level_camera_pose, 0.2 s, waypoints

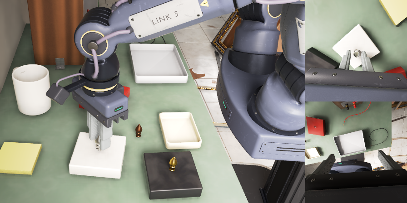R 0 205 961, 0 100 0, 0 0 100, 110. L -64 463 511, 0 100 0, -68 0 74, 26. Camera 1320, 5 58 81, 100 -9 0
R500551490500600500500500600110 L484616378500600500432500574026

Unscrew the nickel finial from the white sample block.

L484616378500600500432500574012
